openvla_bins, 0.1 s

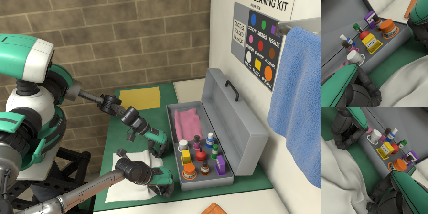R 1 297 815, 8 82 56, 83 -36 42, 0, tips 16 32 124, 21 48 125, 8 47 125, -13 47 122, -28 49 109. L -3 206 956, 8 85 52, -100 4 9, 0, tips 14 -35 123, 19 -43 123, 4 -47 124, -12 -47 122, -28 -49 109. Base. Camera 707, -10 -83 -55

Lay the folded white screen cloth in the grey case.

128 128 128 128 128 128 0 128 128 128 128 128 128 128 128 128 128 128 128 128 128 128 128 128 128 128 128 128 0 128 128 128 128 128 128 128 128 128 128 128 128 128 128 128 128 128 128
